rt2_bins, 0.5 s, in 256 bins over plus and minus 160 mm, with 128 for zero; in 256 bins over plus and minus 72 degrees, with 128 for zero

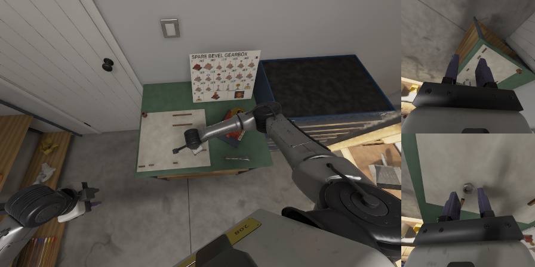R 410 -95 874, -1 0 -100, 99 10 -1, 37. L 360 330 1098, 0 0 -100, 100 -4 0, 36. Base. Head -28 68. Camera 210 -27 1629, 33 -18 -93, -47 -88 0

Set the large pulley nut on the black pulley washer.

0 128 129 109 128 128 129 156 128 128 128 128 128 128 158 128 128 128 128 128
